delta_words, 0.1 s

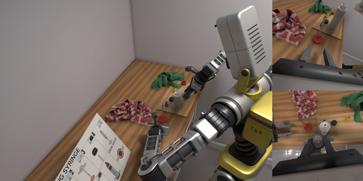R 220 856 1030, -49 85 18, 34 -1 94, 37. L 62 971 906, 18 53 83, 98 0 -21, 40. Base. Camera 1036, -5 62 78, 100 8 0

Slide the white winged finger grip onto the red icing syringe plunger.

R left 37 up 7 near 29 ccw 1 tipleft 1 close 8 L right 0 B500500500
